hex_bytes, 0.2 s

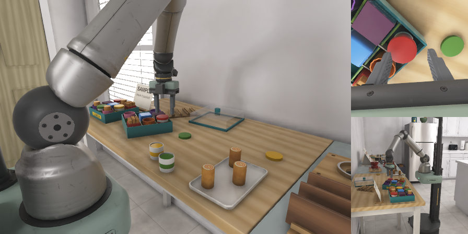R -47 249 833, 0 100 -1, 92 -1 -38, 55. Base. Camera 339, 0 31 95, 100 1 0

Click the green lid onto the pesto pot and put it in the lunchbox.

7789FD8008078108017EE800800800
